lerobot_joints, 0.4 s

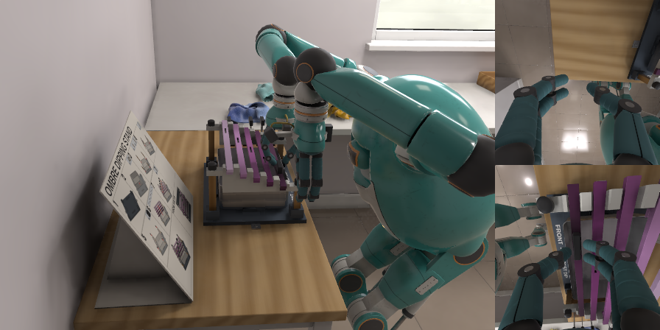R joints 141 38 -81 105 -68 85 -84, 388 56 148, 3 -1 -100, 100 0 3, 17, tips 0 -18 146, 12 16 147, -12 16 147. L joints 137 108 -78 115 -63 108 -48, 388 367 229, 0 0 -100, 1 -100 0, 27, tips 0 23 146, 12 -22 147, -12 -21 146. Torso joints 355. Base. Camera 562 1111 648, -8 -89 -44, -100 7 3
{"right_j1.pos": 141.0, "right_j2.pos": 37.6, "right_j3.pos": -81.4, "right_j4.pos": 104.8, "right_j5.pos": -67.9, "right_j6.pos": 85.4, "right_j7.pos": -83.6, "right_grip.pos": 13, "right_thumb_x.pos": 0.0, "right_thumb_y.pos": -17.7, "right_thumb_z.pos": 145.7, "right_index_x.pos": 11.5, "right_index_y.pos": 16.3, "right_index_z.pos": 146.8, "right_middle_x.pos": -11.5, "right_middle_y.pos": 16.4, "right_middle_z.pos": 147.0, "left_j1.pos": 136.5, "left_j2.pos": 107.5, "left_j3.pos": -77.8, "left_j4.pos": 115.4, "left_j5.pos": -63.0, "left_j6.pos": 107.9, "left_j7.pos": -47.7, "left_grip.pos": 21, "left_thumb_x.pos": 0.0, "left_thumb_y.pos": 22.6, "left_thumb_z.pos": 145.6, "left_index_x.pos": 11.5, "left_index_y.pos": -21.6, "left_index_z.pos": 146.8, "left_middle_x.pos": -11.5, "left_middle_y.pos": -21.3, "left_middle_z.pos": 146.5, "t1.pos": 355.2, "forward.pos": 0.0, "left.pos": 0.0, "turn_left.pos": 0.0}

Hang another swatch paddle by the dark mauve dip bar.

{"right_j1.pos": 141.9, "right_j2.pos": 50.1, "right_j3.pos": -79.4, "right_j4.pos": 112.3, "right_j5.pos": -64.2, "right_j6.pos": 88.5, "right_j7.pos": -87.3, "right_grip.pos": 13, "right_thumb_x.pos": 0.0, "right_thumb_y.pos": -17.7, "right_thumb_z.pos": 145.6, "right_index_x.pos": 11.5, "right_index_y.pos": 16.1, "right_index_z.pos": 146.8, "right_middle_x.pos": -11.5, "right_middle_y.pos": 16.5, "right_middle_z.pos": 147.0, "left_j1.pos": 136.7, "left_j2.pos": 107.4, "left_j3.pos": -77.7, "left_j4.pos": 115.3, "left_j5.pos": -62.9, "left_j6.pos": 108.2, "left_j7.pos": -47.6, "left_grip.pos": 22, "left_thumb_x.pos": 0.0, "left_thumb_y.pos": 22.6, "left_thumb_z.pos": 145.7, "left_index_x.pos": 11.5, "left_index_y.pos": -21.9, "left_index_z.pos": 146.3, "left_middle_x.pos": -11.5, "left_middle_y.pos": -21.4, "left_middle_z.pos": 146.0, "t1.pos": 354.1, "forward.pos": 0.2, "left.pos": 0.1, "turn_left.pos": 0.0}
